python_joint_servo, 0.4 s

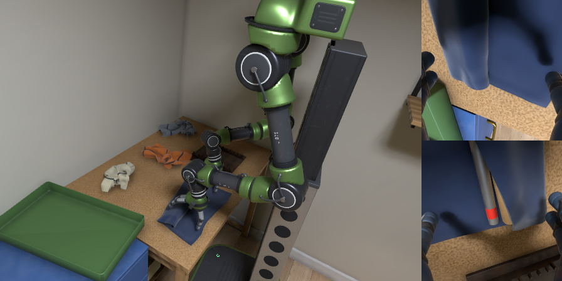R joints -41 -17 101 17 -99 50, 279 -44 63, 30 -4 -95, 95 -13 30, 124, tips 0 -71 146, 12 70 147, -12 70 147. L joints -9 -31 111 0 -98 1, 261 195 65, 36 -4 -93, -92 13 -36, 124, tips 0 71 146, 12 -70 146, -12 -70 146. Torso joints 797. Base. Camera -36 956 939, 25 -81 -52, -92 -37 13
right.servo_j([-0.722, -0.291, 1.763, 0.301, -1.729, 0.865])
right.gripper.move(0.124)
right.move_thumb(0.000, -0.071, 0.146)
right.move_index(0.012, 0.070, 0.147)
right.move_middle(-0.012, 0.070, 0.147)
left.servo_j([-0.151, -0.546, 1.932, -0.004, -1.711, 0.012])
left.gripper.move(0.124)
left.move_thumb(0.000, 0.071, 0.146)
left.move_index(0.012, -0.070, 0.146)
left.move_middle(-0.012, -0.070, 0.146)
torso.move(0.797)
base.move(0.000, 0.000, 0.000)

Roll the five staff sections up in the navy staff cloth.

right.servo_j([-0.592, -0.183, 1.618, 0.343, -1.813, 0.744])
right.move_thumb(0.000, -0.072, 0.146)
right.move_middle(-0.012, 0.069, 0.147)
left.servo_j([-0.150, -0.545, 1.931, -0.004, -1.710, 0.011])
left.gripper.move(0.125)
